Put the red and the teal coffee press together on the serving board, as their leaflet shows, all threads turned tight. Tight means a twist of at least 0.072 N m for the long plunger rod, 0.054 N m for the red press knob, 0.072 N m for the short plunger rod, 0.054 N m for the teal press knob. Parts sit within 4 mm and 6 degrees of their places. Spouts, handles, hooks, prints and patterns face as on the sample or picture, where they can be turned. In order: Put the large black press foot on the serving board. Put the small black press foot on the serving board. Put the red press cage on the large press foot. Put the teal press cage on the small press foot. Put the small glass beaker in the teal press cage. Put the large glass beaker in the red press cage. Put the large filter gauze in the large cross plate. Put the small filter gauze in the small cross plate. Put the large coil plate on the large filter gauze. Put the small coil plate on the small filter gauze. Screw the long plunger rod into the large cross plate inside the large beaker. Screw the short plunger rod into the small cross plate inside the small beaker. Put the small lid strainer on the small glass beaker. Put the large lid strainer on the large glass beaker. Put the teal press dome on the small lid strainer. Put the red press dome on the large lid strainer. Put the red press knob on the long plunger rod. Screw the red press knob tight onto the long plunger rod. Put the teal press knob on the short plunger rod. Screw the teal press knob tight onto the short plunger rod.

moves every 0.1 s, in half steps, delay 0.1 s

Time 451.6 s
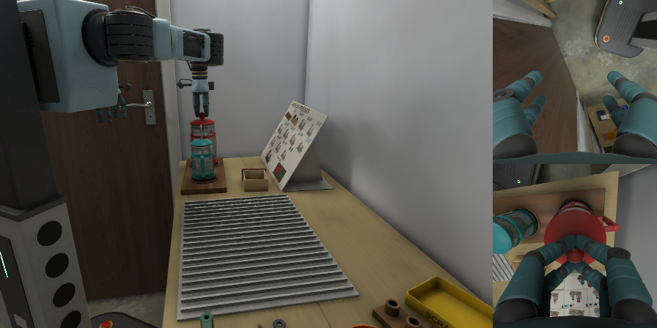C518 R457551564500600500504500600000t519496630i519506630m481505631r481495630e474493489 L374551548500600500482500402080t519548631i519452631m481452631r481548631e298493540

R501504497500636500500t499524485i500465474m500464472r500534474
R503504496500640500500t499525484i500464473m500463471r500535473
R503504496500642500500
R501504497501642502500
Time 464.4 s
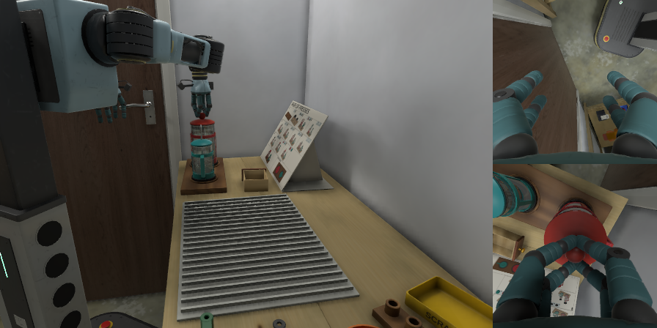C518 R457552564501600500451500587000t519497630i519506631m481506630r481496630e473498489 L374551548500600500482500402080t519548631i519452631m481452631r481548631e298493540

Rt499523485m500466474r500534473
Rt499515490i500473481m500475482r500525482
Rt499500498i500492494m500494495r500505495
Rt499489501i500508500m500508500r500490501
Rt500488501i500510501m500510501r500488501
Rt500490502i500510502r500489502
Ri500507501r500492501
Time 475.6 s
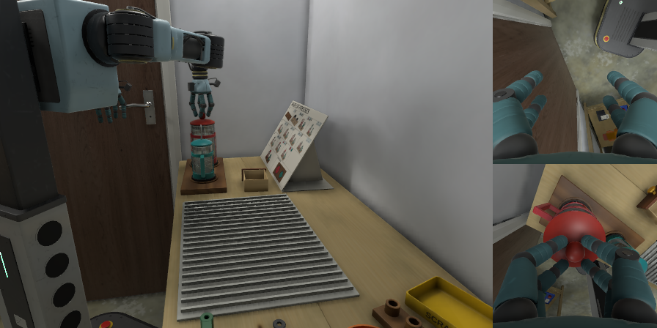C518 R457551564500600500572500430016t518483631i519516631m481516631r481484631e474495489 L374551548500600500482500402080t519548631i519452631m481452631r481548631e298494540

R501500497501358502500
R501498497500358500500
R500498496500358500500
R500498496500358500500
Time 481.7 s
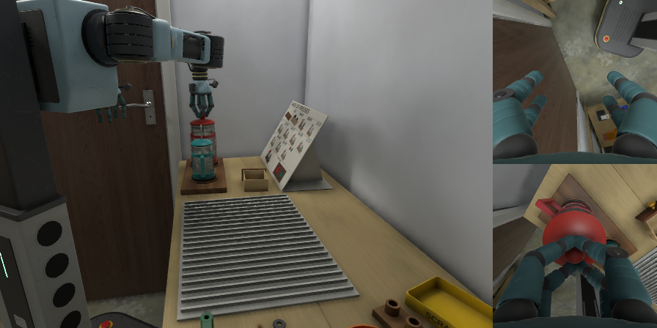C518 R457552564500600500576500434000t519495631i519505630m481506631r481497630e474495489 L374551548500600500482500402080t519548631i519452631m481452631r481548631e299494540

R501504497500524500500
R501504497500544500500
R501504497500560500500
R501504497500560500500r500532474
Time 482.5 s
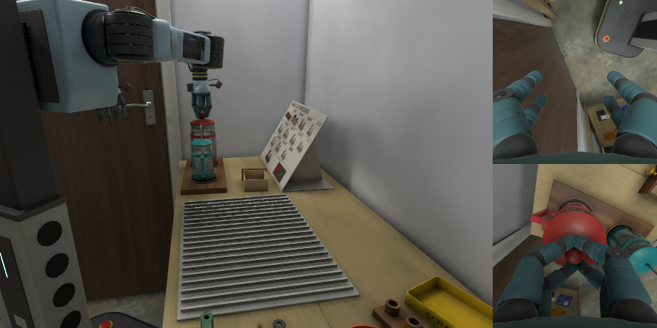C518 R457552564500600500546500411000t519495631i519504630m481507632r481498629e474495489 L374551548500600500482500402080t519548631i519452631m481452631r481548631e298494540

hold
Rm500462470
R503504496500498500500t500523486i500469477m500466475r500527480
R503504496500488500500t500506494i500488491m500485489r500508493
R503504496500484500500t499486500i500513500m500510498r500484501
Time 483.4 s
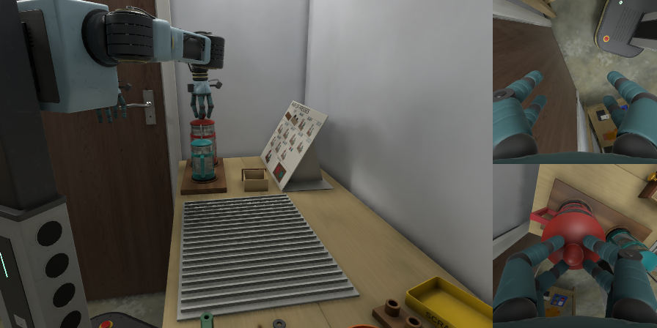C518 R458553564500600500552500415029t518477631i519522631m481522630r481480630e474495489 L374551548500600500482500402080t519548631i519452631m481452631r481548631e298494540

Rt500499500r500498500
Rr500502500
Rt500501500
hold
Rr500501500
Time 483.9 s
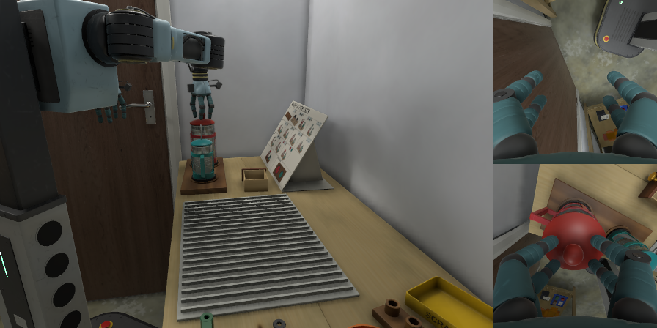C518 R458553564500600500552500415039t518472631i519527631m481526631r481472631e474495489 L374551548500600500482500402080t519548631i519452631m481452631r481548631e298493540

R499494498
R498478496
R500456496
R500440496
R501430497
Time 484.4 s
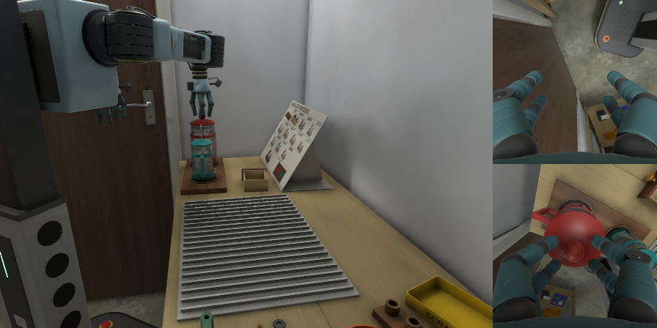C518 R457550564500600500552500415039t518472631i519527631m481526631r481473631e474494489 L374552548500600500482500402080t519548631i519452631m481452631r481548631e298493540

R501434497
R501444497
R500464496
hold
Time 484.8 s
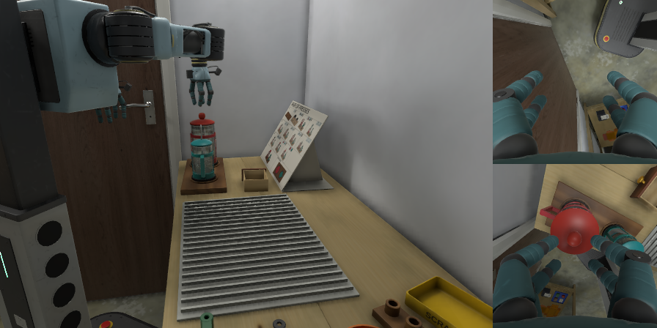C518 R458539565500600500552500415039t518472631i519527631m481527631r481473631e474489489 L374551548500600500482500402080t519548631i519452631m481452631r481548631e298494540

hold
hold
hold
R504468491t500504500i500495500m500495500r500505500
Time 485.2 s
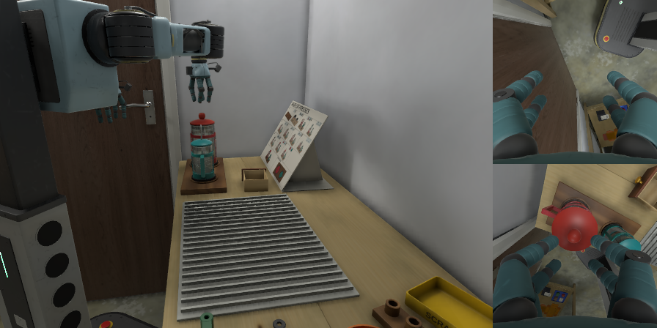C518 R457537564500600500552500415039t518472631i519527631m481527631r481473631e474488489 L374551548500600500482500402080t519548631i519452631m481452631r481548631e298494540

R513440482
R536436453t500504500r500505500
R562456421t500504500i500496500m500496500r500505500
R579478398t500504500i500496500
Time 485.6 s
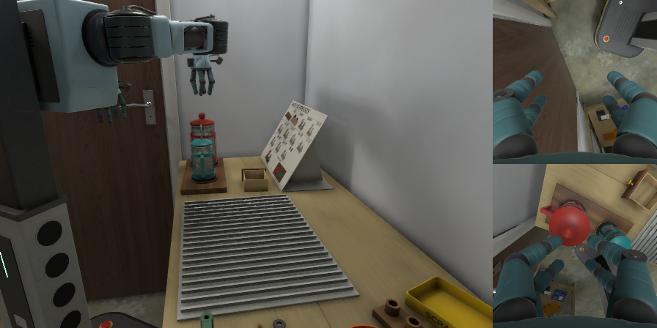C518 R461528560500600501552500415030t518477631i519523631m481522631r481478631e477485487 L374552548500600500482500402080t519548631i519452631m481452631r481548631e298493540

R590490388i500495499m500495499r500505499
R592498387498502501500t500510497i500484495m500484495r500515495
R589500386t500503499i500495499m500495499r500506499
R587500387t500499501i500503501m500504501r500497501
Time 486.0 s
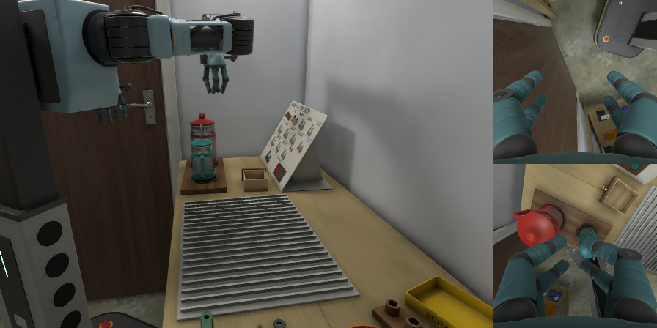C518 R476527542500600501552501414012t518485629i519513629m481512629r481487629e495485471 L375551548500600500482500402080t519548631i519452631m481452631r481548631e298494540

R587500387
R587500387i500505502r500494502
R589500386
R589500386
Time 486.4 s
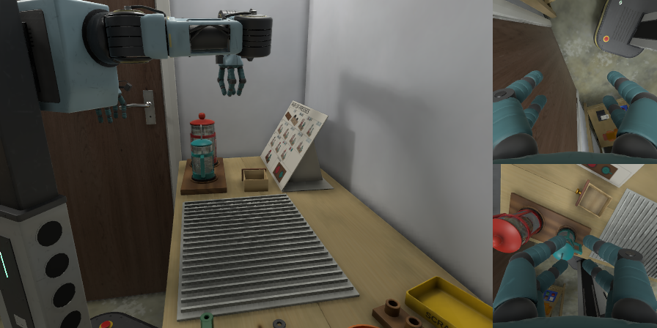C518 R491526523500600501551501414020t518482631i519518631m481518630r481482631e505487451 L374551548500600500482500402080t519548631i519452631m481452631r481548631e298494540

R587500387
R587500387
R586500390497502499500
R579500398
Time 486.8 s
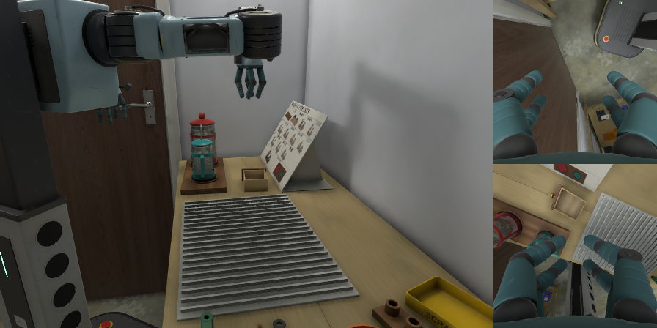C518 R506526504500600501551501414021t518481631i519519631m481519631r481481631e508488431 L375551548500600500482500402080t519548631i519452631m481452631r481548631e298494540

R570500410
R545500440
hold
R504498491
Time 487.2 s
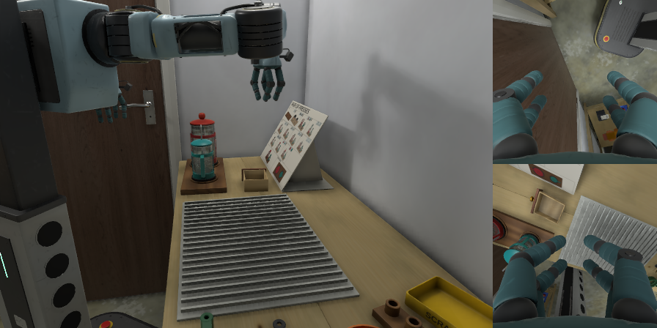C518 R518527490500600500551500414021t518481631i519519631m481519631r481481631e507488417 L375551548500600500482500402080t519548631i519452631m481452631r481548631e299494540

hold
hold
hold
hold
hold
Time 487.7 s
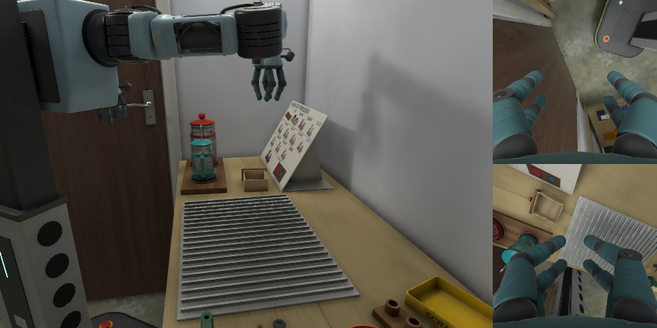C518 R518527490500600500551500414021t518481631i519519631m481519631r481481631e507488416 L375551548500600500482500402080t519548631i519452631m481452631r481548631e299494540

R496498500
hold
hold
hold
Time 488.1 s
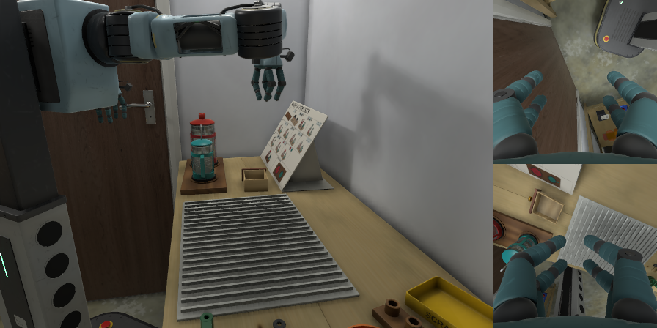C518 R518527490500600500551500414021t518481631i519519631m481519631r481481631e507488416 L375551548500600500482500402080t519548631i519452631m481452631r481548631e299494540

B499499499
B495496490
B487490473
B478483456
B472478444
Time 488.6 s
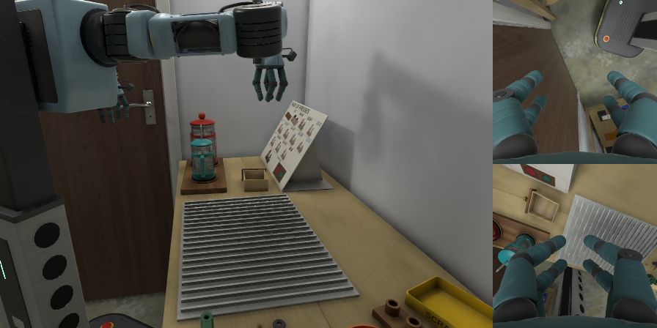C518 R519526483500600499547499412021t518481631i519519631m481519631r481481631e507488408 L379552546500600500478500402080t519548631i519452631m481452631r481548631e303494540

B469477439
B471478442
B476482453
R494498510 B484488468
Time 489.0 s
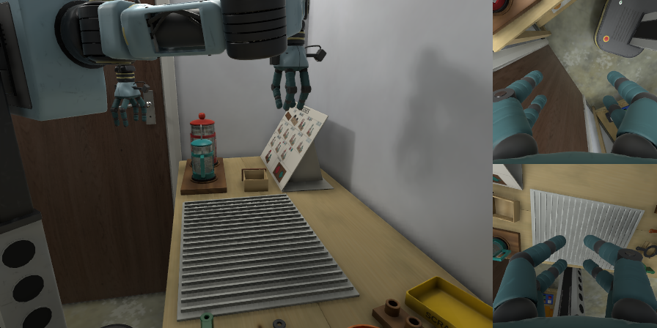C518 R529527439500600500531500405021t518481631i519519631m481519631r481481631e502488370 L401551526500600501461501408080t519548631i519452631m481452631r481548631e324493536

B493496486
hold
hold
hold
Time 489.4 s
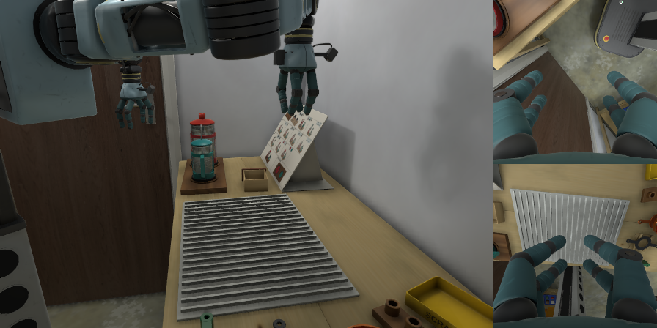C518 R528526427500600500526500403021t518481631i519519631m481519631r481481631e499488359 L406551521500600500456500410080t519548631i519452631m481452631r481548631e331494534

hold
hold
hold
hold
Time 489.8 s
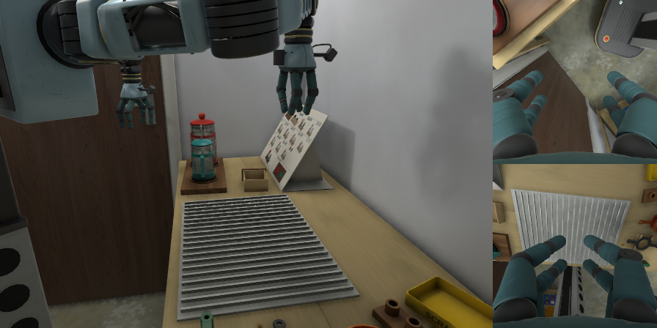C518 R529527427500600500526500403021t518481631i519519631m481519631r481481631e498488359 L406551521500600500456500410080t519548631i519452631m481452631r481548631e331494534

hold
hold
hold
hold
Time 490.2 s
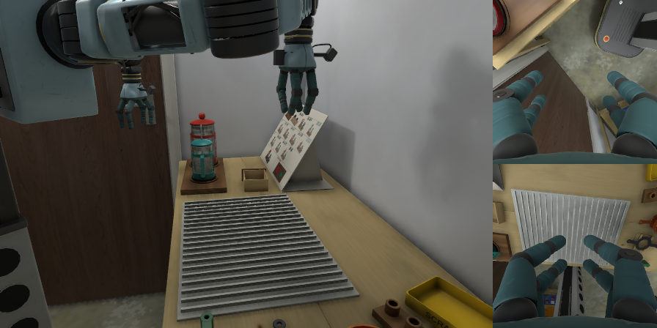C518 R529527428500600500526500403021t518481631i519519631m481519631r481481631e499488359 L406552521500600500456500410080t519548631i519452631m481452631r481548631e331494534

R497502499 L497502499
R497512499e502514504 L497514499e503514501
R497528499e502530504 L497530499e503530501
R497544499e501548502 L497546499e503548501
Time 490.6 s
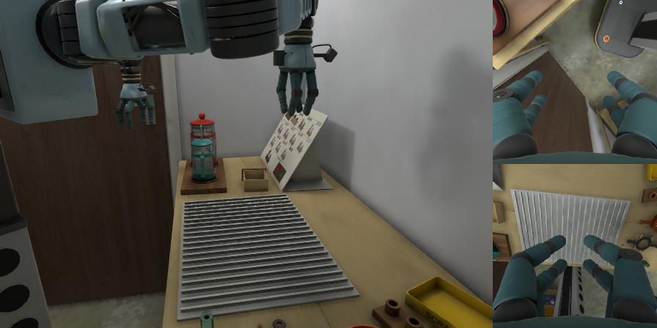C518 R529527427500600500526500403021t518481631i519519631m481519631r481481631e499488359 L406552521500600500456500410080t519548631i519452631m481452631r481548631e331494534

R497558499e501556502 L497558499e502558499
R497566499e500558500 L497566499e502560499
R497560499e501554502 L497558499e503554501
R497554499e501552502 L500554500e503554501
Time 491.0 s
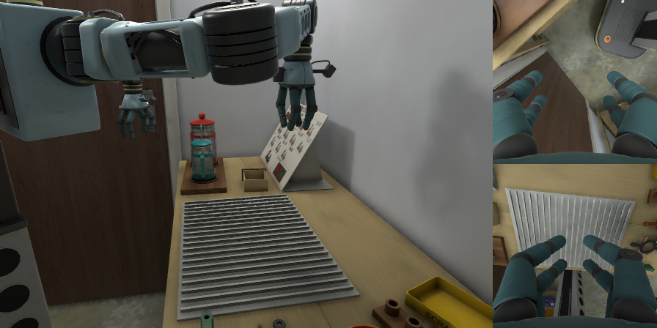C518 R529537427500600500526500403021t518481631i519519631m481519631r481481631e498497359 L406562521500600500456500410080t519548631i519452631m481452631r481548631e331503534

R497552499e501552502 L499552498e503554501
R499552498e501554502 L497554499e503554501
R499552498e502556504 L497554499e500554500
R497552499e502556504 L498554501e500556500
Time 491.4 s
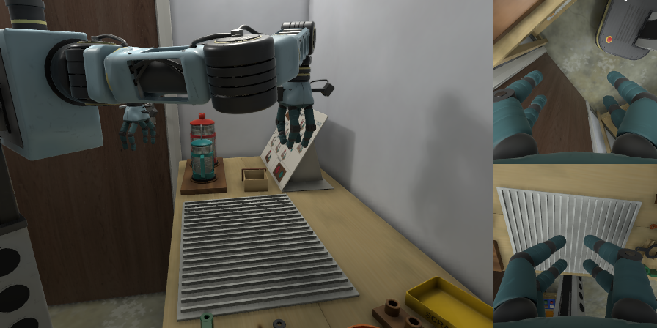C518 R529547427500600500526500403021t518481631i519519631m481519631r481481631e498506358 L406572521500600500456500410080t519548631i519452631m481452631r481548631e331512534

R497548499e502554504 L498548501e502552499
R497536499e502546504 L497536499e501546502
R497520499e503532505 L497520499e500532500
Le503514501
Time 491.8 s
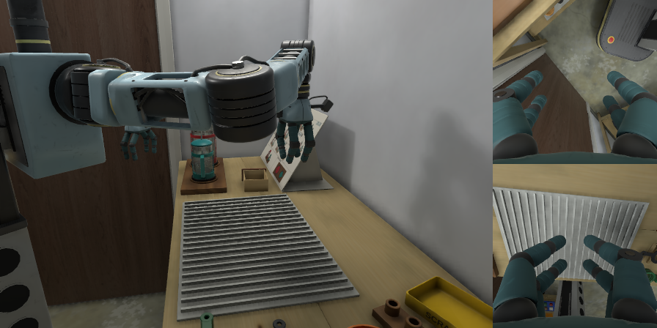C518 R529555427500600500526500403021t518481631i519519631m481519631r481481631e498515359 L406580521500600500456500410080t519548631i519452631m481452631r481548631e331521534

hold
hold
hold
R509510475
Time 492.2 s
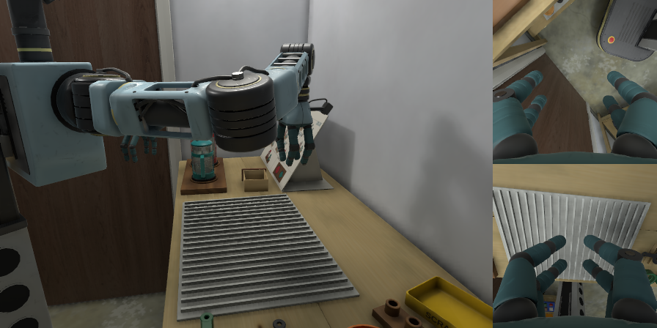C518 R529556427500600500526500403021t518481631i519519631m481519631r481481631e499518359 L406581521500600500456500410080t519548631i519452631m481452631r481548631e331523534

R522522447
R535532418
R540538401
R544540392 L499500498
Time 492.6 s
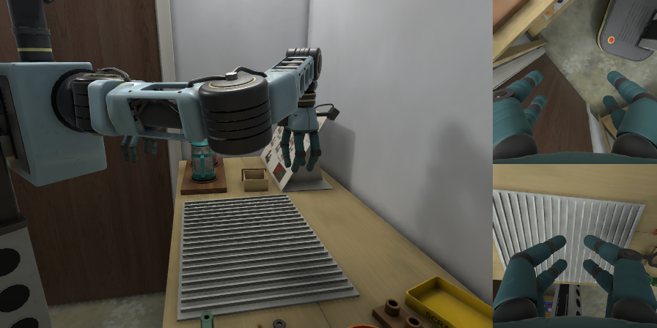C518 R532559420500600500526500403021t518481631i519519631m481519631r481481631e496518354 L406581521500600500456500410080t519548631i519452631m481452631r481548631e331523534

R545540390
R547540389
R545542390
R545542390499502498500
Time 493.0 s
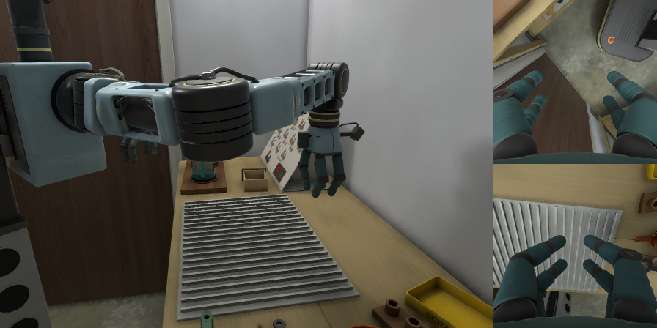C518 R540567401500600500526500403021t518481631i519519631m481519631r481481631e489517345 L406581521500600500456500410080t519548631i519452631m481452631r481548631e331523534

R545542390
R547542389
R548540390
R545540390
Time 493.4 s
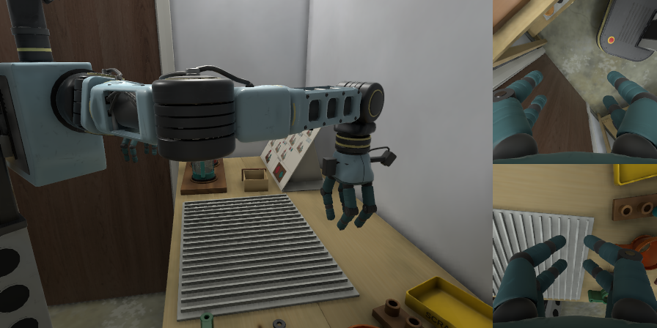C518 R549574382500600500525500403021t518481631i519519631m481519631r481481631e485516340 L406581521500600500456500410080t519548631i519452631m481452631r481548631e331523534

R546540391
R545542390
R546542391499502498500
R543540395
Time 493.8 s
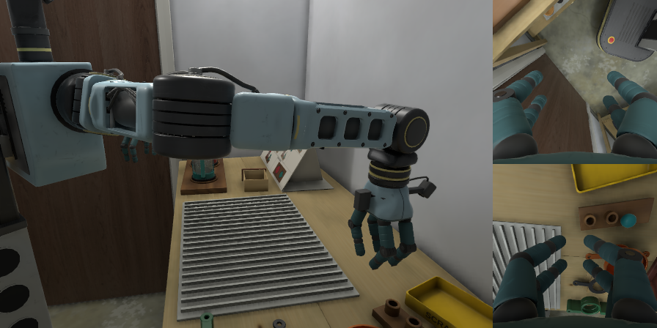C518 R557582363500600500525500403021t518481631i519519631m481519631r481481631e485516340 L406581521500600500456500410080t519548631i519452631m481452631r481548631e331523534

R543536402
R536532415
R529526432
R518516458
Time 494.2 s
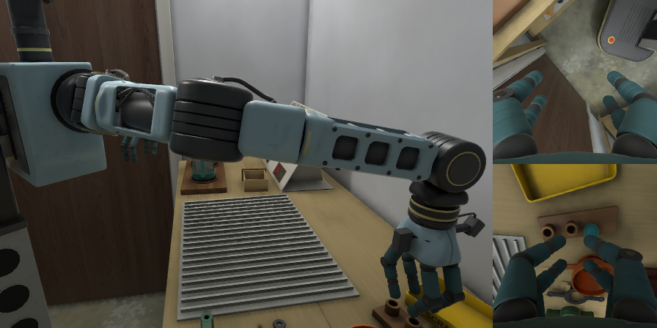C518 R565589345499600501524501403021t518481631i519519631m481519631r481481631e490519346 L406581521500600500456500410080t519548631i519452631m481452631r481548631e331523534

R508506482
hold
hold
hold
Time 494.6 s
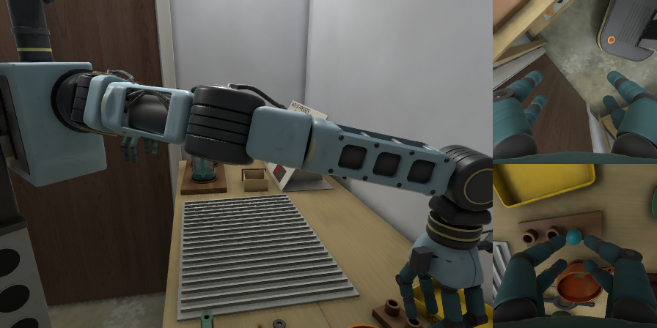C518 R568591340500600500524500403021t518481631i519519631m481519631r481481631e493521349 L406581521500600500456500410080t519548631i519452631m481452631r481548631e331523534

hold
hold
hold
R496498502
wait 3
R501506502500514500500t500502500i500496499m500498500r500504499
R502514504500526500500t500509497i500486495m500488496r500514495
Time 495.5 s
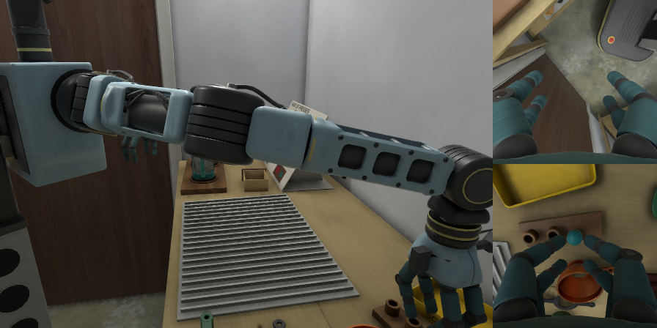C518 R567591340500600500524500403021t518481631i519519631m481519631r481481631e493521349 L406581521500600500456500410080t519548631i519452631m481452631r481548631e331523534

R502520504500528500500t500503499i500495498m500496499r500505498
R501522502500522500500t500509497i500487495m500487495r500513495
R500526500t500499501i500501501m500501501r500499501
R499530498t500504498i500494498m500494498r500506498
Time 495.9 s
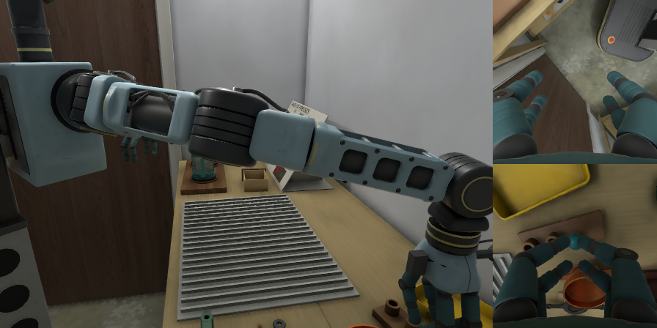C518 R568594341500600500510500401005t518488629i519510628m481511628r481490628e494522351 L406581521500600500456500410080t519548631i519452631m481452631r481548631e331523534

R498534501t500495502i500508503m500507503r500492503
R497534499i500508503m500506503r500492503
R496524502
hold
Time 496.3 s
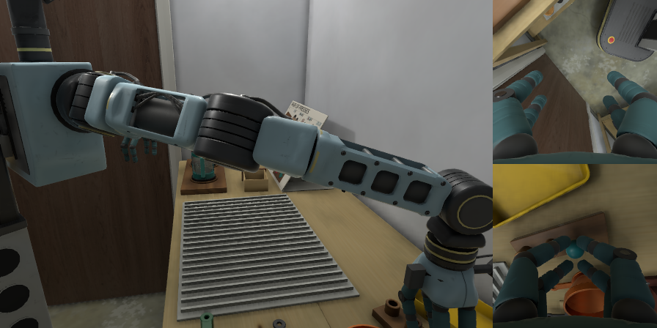C518 R568600341500600500508500400009t518486630i519512629m481513630r481488630e496525354 L406581521500600500456500410080t519548631i519452631m481452631r481548631e331523534

hold
R497498499
hold
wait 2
Rt500504500i500496500m500495500r500504500
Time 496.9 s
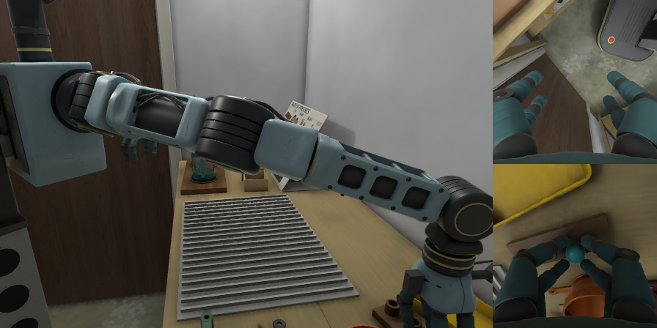C518 R568602341500600500508500400014t518485631i519515631m481515631r481485631e496526355 L406581521500600500456500410080t519548631i519452631m481452631r481548631e331523534

hold
Rt500504500i500496500m500495500r500505500
Rt500504500i500496500m500495500r500505500
Rt500504500i500496500m500495500r500504500
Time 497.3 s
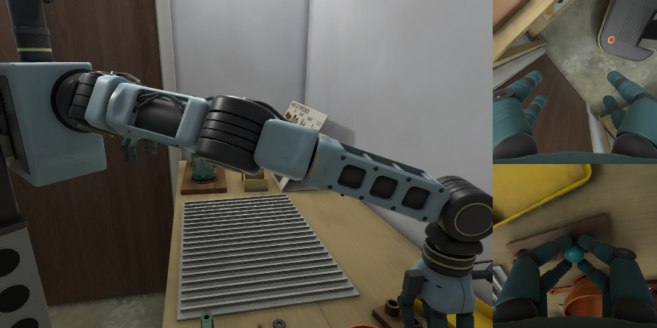C518 R568602341500600500508500400006t518489631i519512631m481510631r481489631e496526355 L406581521500600500456500410080t519548631i519452631m481452631r481548631e331523534

Rt500505500i500496500m500495500r500505500
Rt500505500i500496500m500495500r500502500
Rt500505498i500492497m500491496r500508497
Rt500515492i500477487m500476486r500523487
